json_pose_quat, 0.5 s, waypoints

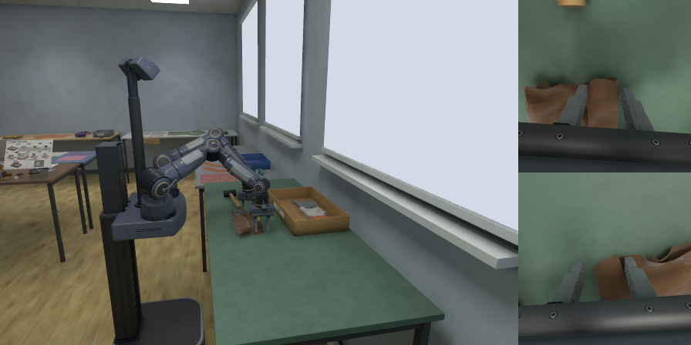R 550 -172 27, 0 0 -100, -100 -1 0, 49. L 523 83 25, 0 0 -100, 100 1 0, 43. Base. Camera 260 -1587 688, 19 95 -25, 98 -19 0
{"right": {"position": [0.550, -0.172, 0.027], "rotation": [0.002, -0.710, 0.704, -0.001], "gripper": 0.049}, "left": {"position": [0.523, 0.083, 0.025], "rotation": [0.001, -0.704, -0.710, -0.003], "gripper": 0.043}, "base": [0.000, 0.000, 0.000]}

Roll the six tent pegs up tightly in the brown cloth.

{"right": {"position": [0.549, -0.173, 0.023], "rotation": [0.003, -0.711, 0.704, -0.001]}, "left": {"position": [0.522, 0.082, 0.023], "rotation": [0.000, -0.704, -0.710, -0.003]}}
